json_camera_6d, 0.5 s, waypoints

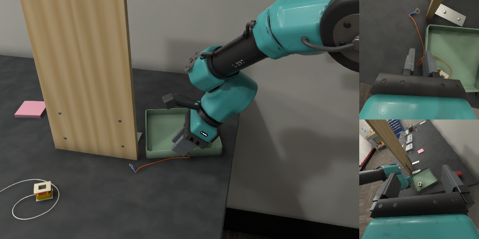R 258 -252 827, -96 2 29, 26 -39 88, 94. L 3 60 882, -59 65 47, 3 -57 82, 21. Camera 607, 0 -82 -57
{"right": {"position": [0.258, -0.252, 0.827], "rotation": [-0.127, -0.921, -0.368, 0.257, -0.389, 0.885], "gripper": 0.094}, "left": {"position": [0.003, 0.060, 0.882], "rotation": [-0.808, -0.496, -0.319, 0.026, -0.571, 0.821], "gripper": 0.021}}

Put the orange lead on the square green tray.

{"right": {"position": [0.258, -0.251, 0.827], "rotation": [-0.127, -0.921, -0.368, 0.257, -0.389, 0.885], "gripper": 0.094}, "left": {"position": [0.004, 0.072, 0.892], "rotation": [-0.813, -0.493, -0.311, 0.026, -0.564, 0.826], "gripper": 0.016}}
